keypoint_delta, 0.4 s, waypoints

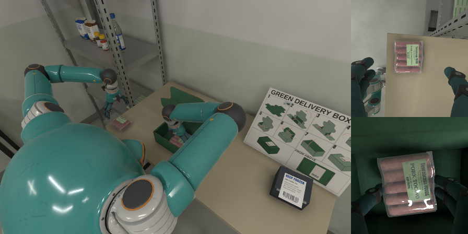R -30 754 609, 13 98 17, 76 1 -65, 81, tips 0 -50 145, 12 47 146, -12 49 146. L -379 668 776, -16 98 13, 64 0 77, 121, tips 0 70 146, 12 -68 147, -12 -68 147. Base. Camera 1573, -5 70 72, 100 7 0

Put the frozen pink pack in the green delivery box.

R500520499511500492489501511t500522498i500477498m500486500 L500500500t500499500i500500500m500500500 B500500500
